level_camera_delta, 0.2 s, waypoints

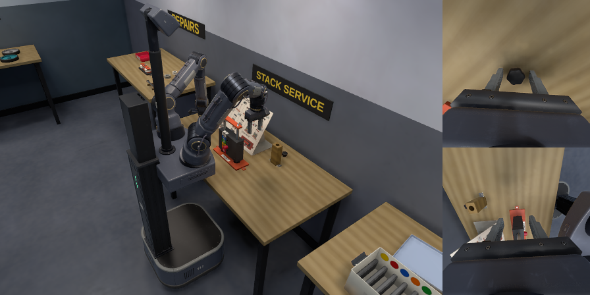R 174 856 1365, -1 100 1, -83 0 -55, 54. L -129 1157 1837, 0 100 0, 20 0 98, 56. Base. Camera 1897, 0 58 81, 100 0 0

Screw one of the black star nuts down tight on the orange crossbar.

R500500500500500500500 L500500500500501500472 B501500500
